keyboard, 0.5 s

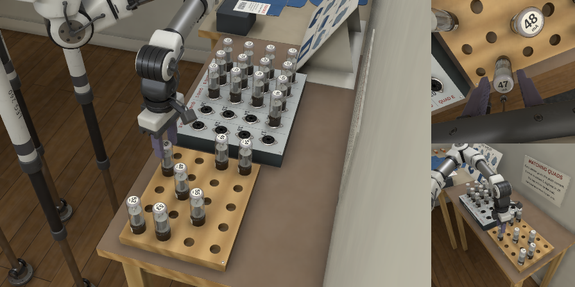R -122 754 779, 1 100 -1, -49 0 -87, 42. Base. Camera 861, -1 69 72, 100 1 0

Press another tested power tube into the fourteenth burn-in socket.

> f29 w1 x21
